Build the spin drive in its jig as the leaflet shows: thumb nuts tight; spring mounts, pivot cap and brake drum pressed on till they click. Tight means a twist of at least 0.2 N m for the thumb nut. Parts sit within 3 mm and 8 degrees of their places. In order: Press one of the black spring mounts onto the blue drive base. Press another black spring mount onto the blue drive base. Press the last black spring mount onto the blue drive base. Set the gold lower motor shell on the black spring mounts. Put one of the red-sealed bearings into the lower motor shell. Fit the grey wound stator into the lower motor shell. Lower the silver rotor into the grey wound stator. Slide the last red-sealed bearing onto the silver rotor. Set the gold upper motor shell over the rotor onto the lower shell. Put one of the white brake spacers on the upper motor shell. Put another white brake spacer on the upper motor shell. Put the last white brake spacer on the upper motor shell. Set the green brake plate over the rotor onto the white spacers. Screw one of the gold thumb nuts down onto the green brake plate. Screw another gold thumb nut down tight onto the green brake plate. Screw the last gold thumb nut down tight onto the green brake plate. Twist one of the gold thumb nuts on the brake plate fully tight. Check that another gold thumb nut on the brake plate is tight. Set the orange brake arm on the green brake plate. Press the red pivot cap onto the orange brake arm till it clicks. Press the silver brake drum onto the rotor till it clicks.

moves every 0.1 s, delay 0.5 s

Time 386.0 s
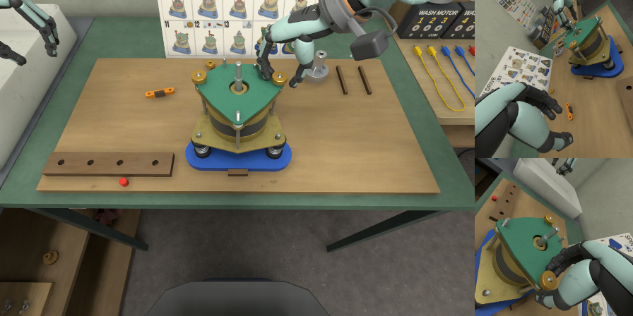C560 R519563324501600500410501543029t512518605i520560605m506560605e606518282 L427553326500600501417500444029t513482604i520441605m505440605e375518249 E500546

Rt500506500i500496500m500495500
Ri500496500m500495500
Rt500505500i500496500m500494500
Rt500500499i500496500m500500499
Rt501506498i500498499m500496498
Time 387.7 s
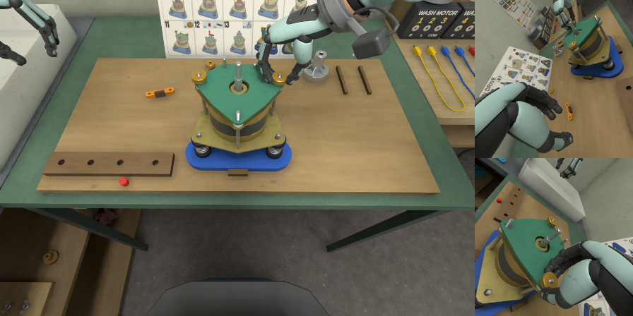C560 R519563324501600499417501556017t508525604i521553604m505556605e606519283 L427553326500600501417500444029t513482604i520441605m505440605e375518249 E500546

Rt503498500i500503500m500502500
Rt503498500i500503500m500503500
Rt502497500i500504500m500503500
Ri500503500m500501500
Ri500501500
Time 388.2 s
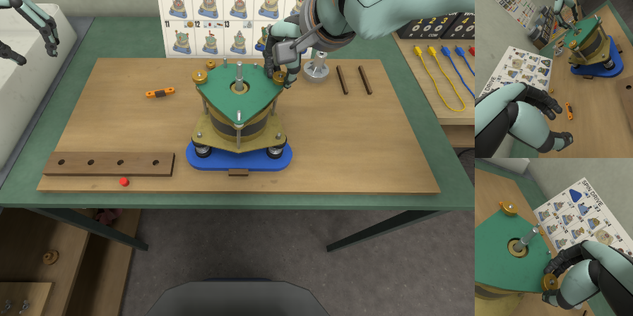C560 R518563324500600500466499594019t505523604i521553605m506557606e598506282 L427553326500600500417500444029t513482604i520441605m505440605e375518249 E500546

Rt502498500
Rt503499501i499501501
Rt504499501
hold
hold
R502499500t501500500
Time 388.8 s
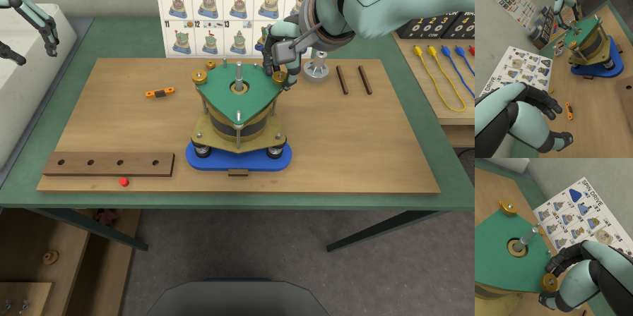C560 R518563324500600500466500594027t509519604i521558605m506560605e598506282 L427553326500600500417500444029t513482604i520441605m505440605e375518249 E500546

R503499501499499500500t501504500i500496500m500497500
Rt501506500i500494500m500494500
R502498499500499500500i500494500
Rt500500499i500493500m500494500
R501499499t500506499i500496499m500497499
Rt501518495i499491497m499492496
Rt503529489i498487494m499488493
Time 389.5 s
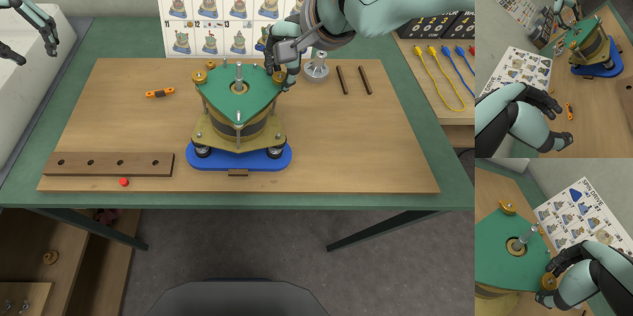C560 R519563325500600500466500594028t512519605i520559606m506559606e598506282 L427553326500600500417500444029t513482604i520441605m505440605e375518249 E500546

Rt503532487i497485494m499486494
R501498499500504500500i497484494
R500499499500524500500
R499499499500546500500m500486494
R498499500500556499500t505530487
R499499501500558499500
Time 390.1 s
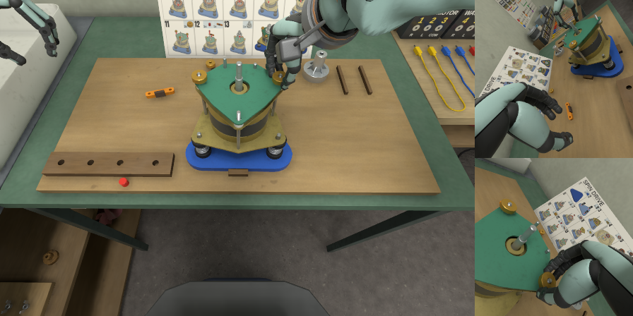C560 R519563325500600500465500594018t513523604i521554605m505554605e599506282 L427553326500600500417500444029t513482604i520441605m505440605e375518249 E500546

R501498501501559499500t514529487i497488495m498484492
R502498500501555499500t514522493i498492497m498487495
R502497499501534499500t508507500i499499500m499495499
Rt503498501i500502501m500499500
R502498498500502500500t504498501i500503501m500501500
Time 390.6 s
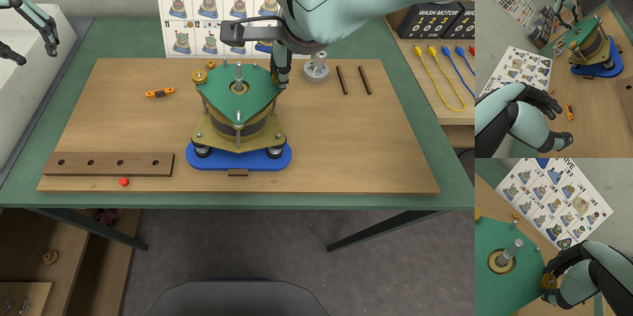C560 R518563325500600499522501598016t504525603i521551605m507555606e583496284 L427553326500600500417500444029t513482604i520441605m505440605e375518249 E500546

Rt504498501i500503500
R500498499t503498500i500503499m500502499
Rt504494500i500506499m500505499
Rt508494500i499508500m499505499
Rt509496501i499506501m499503500
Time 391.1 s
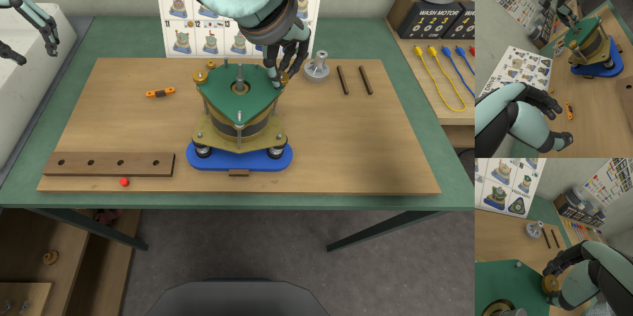C561 R519563325500600500582500557016t499524603i521550605m507556606e560487281 L427553326500600500417500444029t513482604i520441605m505440605e375518249 E500546

Rt507499501m499500500
Rt504501501
hold
Rt501501500
Rt501501500
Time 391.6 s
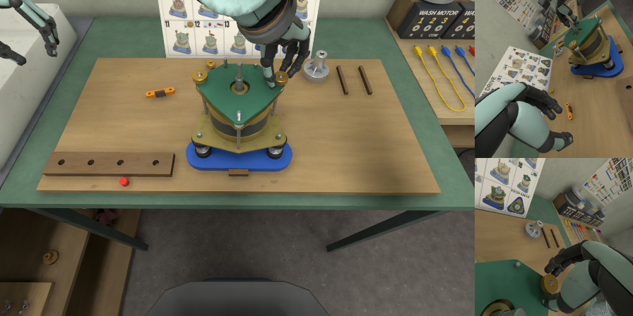C560 R519563325500600500582500557028t505519603i521557604m507561605e559487281 L427553326500600500417501444029t513482604i520441605m505440605e375518249 E500546

hold
R502499499500498500500
R503499497500489501500
R503499496500477501500
R504499497500462500500
R503499498500451500500
R502499499500447501500
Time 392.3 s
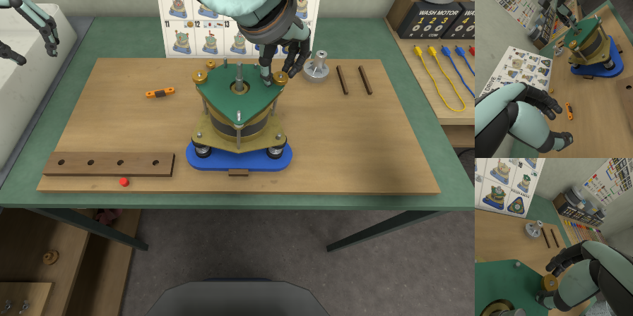C560 R519563325500600500582500557030t512518604i520560605m506561605e559487281 L427553326500600500417500444029t513482604i520441605m505440605e375518249 E500546

R501499499500446501500
R501499499500446501500
R501499499500446501500
R501499499500446501500
R501499499500446501500
